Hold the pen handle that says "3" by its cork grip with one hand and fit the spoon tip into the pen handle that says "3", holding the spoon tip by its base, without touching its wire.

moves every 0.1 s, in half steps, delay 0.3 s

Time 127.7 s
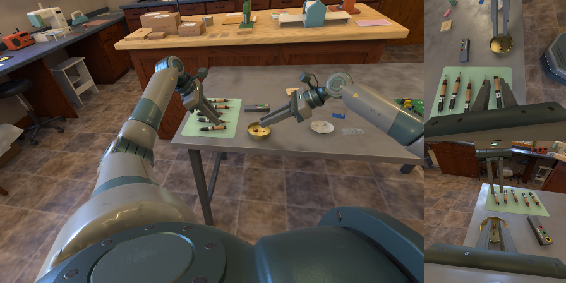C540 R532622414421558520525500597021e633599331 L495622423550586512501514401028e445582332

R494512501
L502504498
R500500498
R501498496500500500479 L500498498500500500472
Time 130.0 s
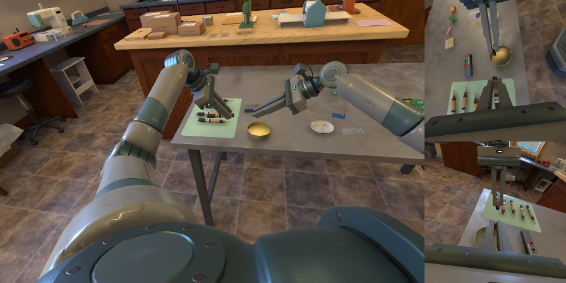C540 R527610416420556522515483597009e630593335 L506612420552584518491526404015e445583332

R492498500 L511496496
hold
R500498498
hold
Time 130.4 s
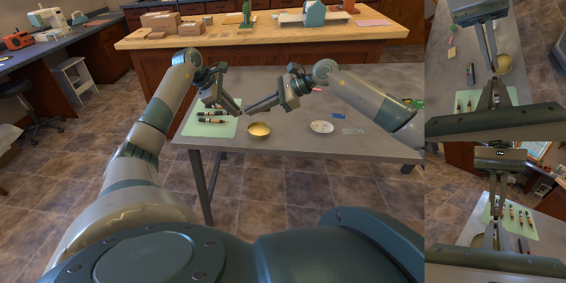C540 R522608417420556522512479597009e626592337 L513610419553582520488530405015e447584332

L500498498
R498496498502500500500
R496496497504500499500
R492496498
hold
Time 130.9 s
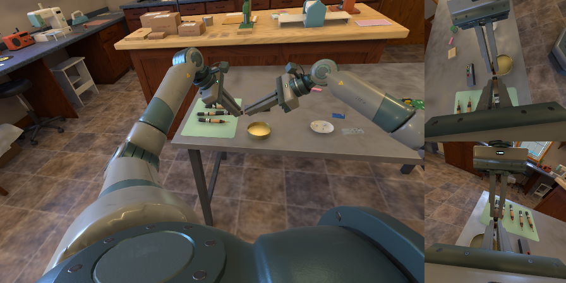C540 R521609417420556523512479597009e626592337 L513610419553582520488530405015e447584332

R494496499
R494498499
R494498499
R492498498502500502500
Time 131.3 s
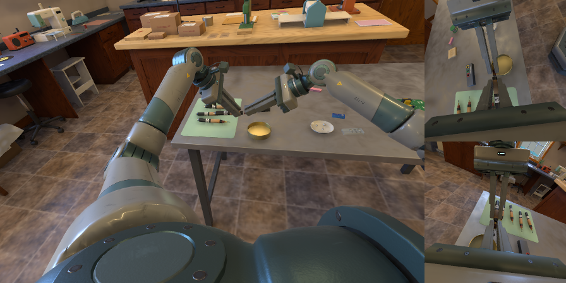C540 R520608417420556523512477597009e626592337 L513610419553582520488530405015e447584332

R492496498
R490496500
R486496499499498504500
R484496499
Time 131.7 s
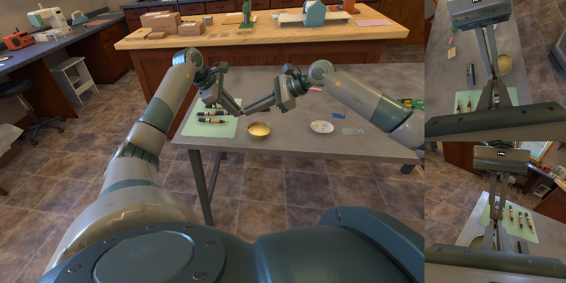C540 R519609418420555524512477596009e625592337 L513610419553582520488530405015e447584332

R482496498
R480496500501500504500
R480496500 L511498496500502498500
R480496498
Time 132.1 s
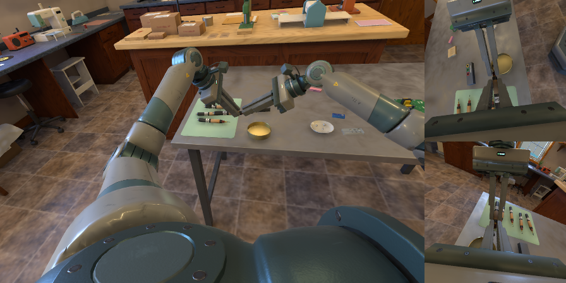C540 R517609418420555523512477597009e624592337 L512610419552583520488530405015e446584332

R482494498
hold
R493494496
R503494495500500500500
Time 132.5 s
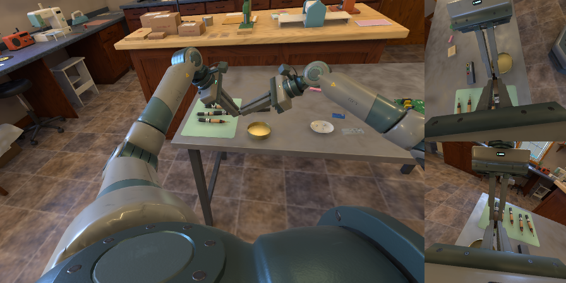C540 R516609418420555523513477597009e622592338 L511610419552583520488530405015e446584332

R511496494500500498500
R515496495
R513496495
hold
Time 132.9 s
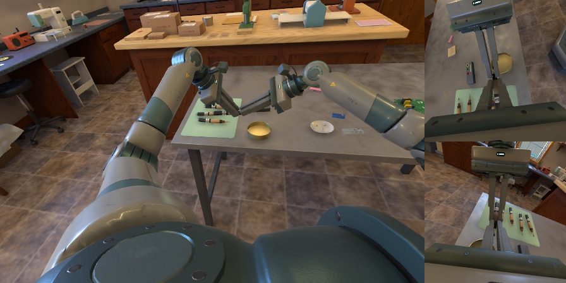C540 R516609418420555524513477597009e622591338 L512610419552583520488530406015e446584332

hold
hold
R502496498
R500496498500500500517
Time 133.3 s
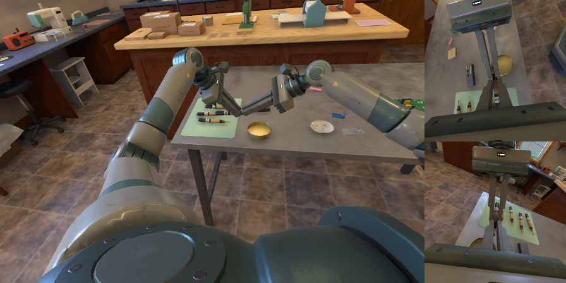C540 R517608418420555524512477596009e624591338 L513610419554582519488530406015e447584332

hold
R500498498
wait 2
R509494496
R520488492 L500496498
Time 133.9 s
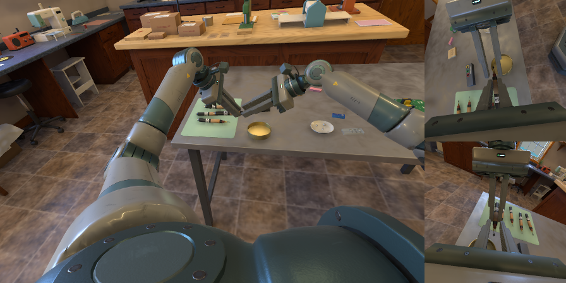C540 R517608418420556524512477597026e624591338 L513610419553582520488530406015e447584332

R541478488 L492496498
R559468482500502498526e545502491 L484498501e502500500
R576462469504508491500 L466502505496496501500e498496502
R585458456506514483540 L451510508491492502500e497492504
R588460449507522475525 L438520514483486503500
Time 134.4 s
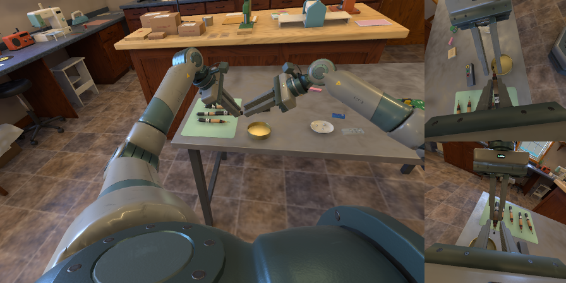C540 R521607417420556524513477596026e628591337 L512610419553582520488530406015e446584332

R585460446508524471531 L433530517477482503500
R576464449508524473500 L441546516477480503500
R567468455507522475526 L456562513481484502500
R550476466506516481500 L474570507489490502500
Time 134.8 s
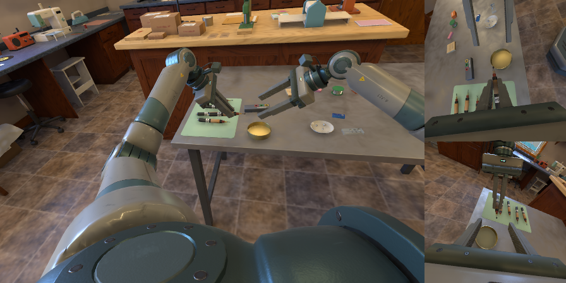C540 R533601411427561531517473595077e638591335 L506612420552583518491526404015e445583332

R536482477503510486500 L487566503
R519490486502506492500 L496550499
L500534498500498500513
L500516498
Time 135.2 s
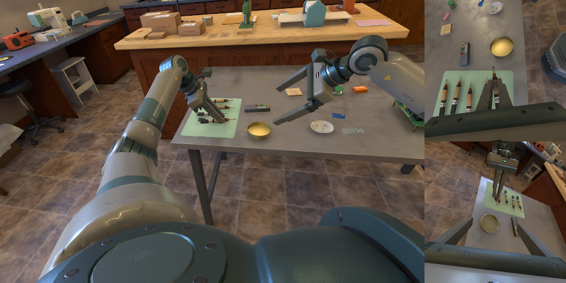C540 R544596404441569542525466591128e647588334 L497621423550586512500514401015e446582333

L500506498
hold
hold
hold
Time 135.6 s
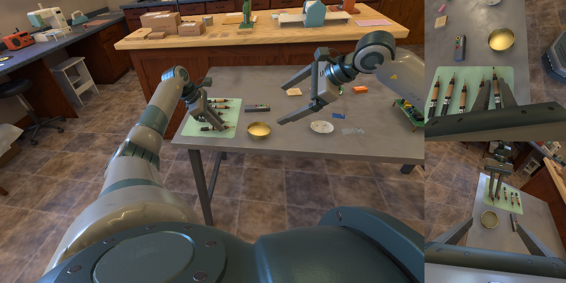C540 R546595402444570544526464590128e648587334 L497628423550586512501514401028e447584332

L496486497
L491472494
L479446492
L470424486500502500533e479474504
L460400477e469468500
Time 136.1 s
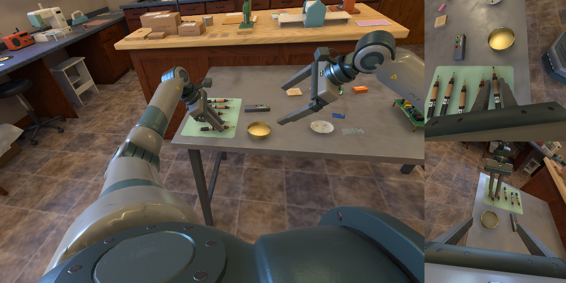C540 R546595402444570544526464590128e648587334 L496628423550586512501514401028e446584332

L454388466500500500540
L453388462500500502534
L454398464500500502540
L467420471500502500534
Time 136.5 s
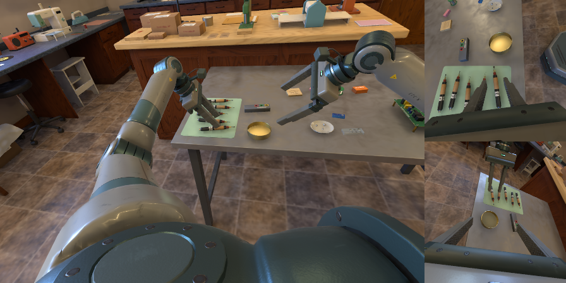C540 R546595402444570544526464590128e648587334 L492618421550586513501514401061e443581332

R502498498 L478444479
L488468487
L495484493498500500500
hold
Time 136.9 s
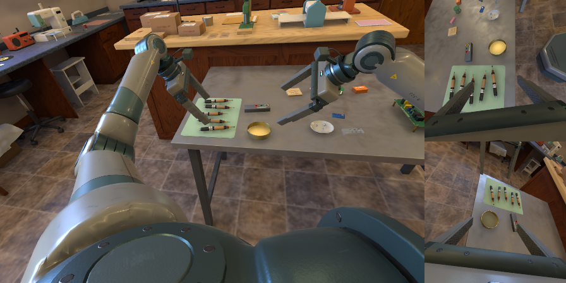C540 R546595402444570544526464590128e648587334 L485601416549586513501515401128e435575330

hold
hold
hold
hold
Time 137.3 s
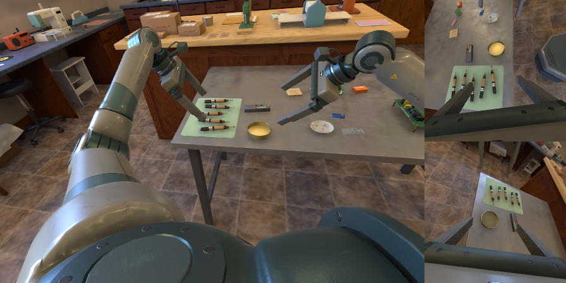C540 R546595402444570544526464590128e648587334 L483597415550586512501514401128e434573330

hold
hold
hold
hold
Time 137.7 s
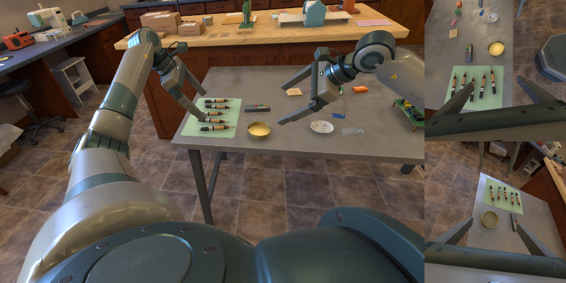C540 R546595402444570544526464590128e648587334 L483597415550586512501514401128e434573330

hold
hold
hold
hold
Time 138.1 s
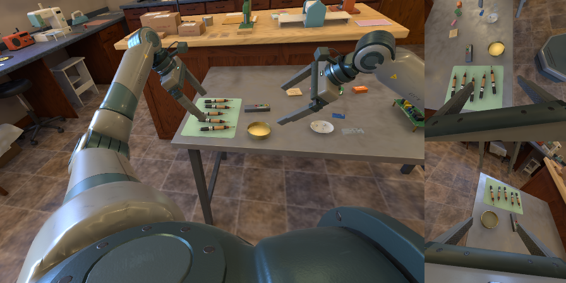C540 R546595402444570544526464590128e648587334 L483597415550586512501514401128e434573330

done
